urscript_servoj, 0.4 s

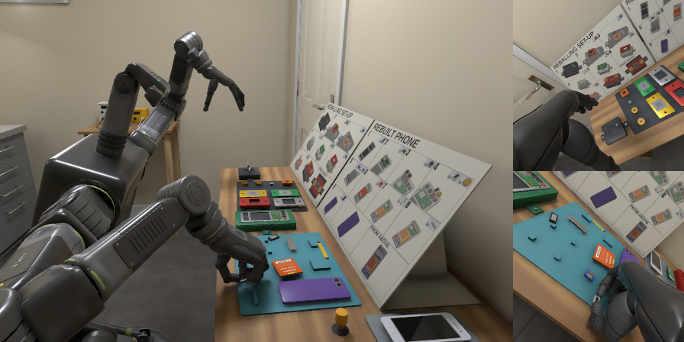R joints 145 86 -105 142 -103 77 -126, 433 -288 3, 0 0 -100, 100 7 0, 1, tips 18 34 106, 19 57 108, 6 43 67, -10 40 60, -21 40 54. L joints 160 62 -76 107 103 -111 48, 419 290 271, 0 0 -100, -100 0 0, 96, tips 15 12 123, 21 -106 124, 4 -106 125, -13 -107 122, -28 -104 102. Torso joints 74. Base. Camera 387 -841 419, 12 94 -31, 99 -13 0
servoj([2.5261, 1.4983, -1.8239, 2.4718, -1.7954, 1.3476, -2.2018]) # right
rq_move(252) # right
set_thumb([0.018, 0.034, 0.106]) # right
set_index([0.019, 0.057, 0.108]) # right
set_middle([0.006, 0.043, 0.067]) # right
set_ring([-0.010, 0.040, 0.060]) # right
set_little([-0.021, 0.040, 0.054]) # right
servoj([2.7938, 1.0737, -1.3341, 1.8612, 1.8025, -1.9420, 0.8429]) # left
rq_move(0) # left
set_thumb([0.015, 0.012, 0.123]) # left
set_index([0.021, -0.106, 0.124]) # left
set_middle([0.004, -0.106, 0.125]) # left
set_ring([-0.013, -0.107, 0.122]) # left
set_little([-0.028, -0.104, 0.102]) # left
set_torso([0.074])
set_base([0.000, 0.000, 0.0000])

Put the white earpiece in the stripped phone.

servoj([2.5677, 1.3306, -1.7425, 2.4165, -1.7221, 1.4293, -2.0977]) # right
rq_move(255) # right
set_thumb([0.018, 0.038, 0.104]) # right
set_index([0.020, 0.053, 0.106]) # right
set_middle([0.006, 0.045, 0.065]) # right
set_ring([-0.010, 0.041, 0.058]) # right
set_little([-0.021, 0.041, 0.052]) # right
servoj([2.7931, 1.0742, -1.3345, 1.8609, 1.8019, -1.9414, 0.8419]) # left
set_base([0.000, 0.000, -0.0001])
